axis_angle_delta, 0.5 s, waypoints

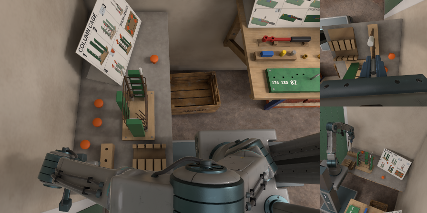R 552 8 295, 0 0 -100, 100 -1 0, 10. Base. Camera 330 33 1028, -2 -31 -95, -100 3 2

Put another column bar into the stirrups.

position: -0.1 -0.3 10.8; rotation: -0.15 0.36 -0.92 0.3; gripper: 0.0
base: 0.1 0.0 0.0
